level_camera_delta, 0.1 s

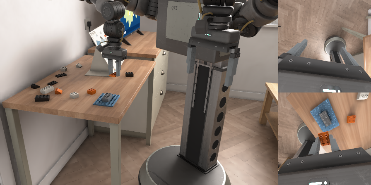R -109 384 1119, 0 100 -1, -87 0 49, 31. L 188 209 613, 0 100 0, -64 0 77, 110. Base. Camera 516, 1 40 92, 100 -2 0

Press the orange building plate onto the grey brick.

R500500501500500500470 L499500500500500500500 B500500531
